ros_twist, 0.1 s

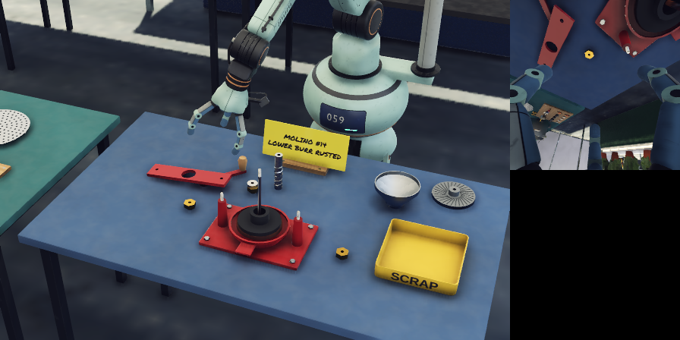R 566 -206 1035, 13 -31 -94, 99 15 8, 123, tips 0 -70 147, 60 35 147, -60 34 146. Base. Camera 2041 475 2047, -77 -30 -57, -36 93 0

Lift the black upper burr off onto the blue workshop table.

twist: {linear: {x: 0.113, y: 0.204, z: 0.056}, angular: {x: -0.15, y: -0.13, z: 0.19}}
gripper: {position: 0.123}
thumb: {thumb_x: 0.000, thumb_y: 0.000, thumb_z: 0.000}
index: {index_x: 0.000, index_y: 0.000, index_z: 0.000}
middle: {middle_x: 0.000, middle_y: 0.000, middle_z: 0.000}
cmd_vel: {linear: {x: 0.000, y: 0.000}, angular: {z: 0.00}}
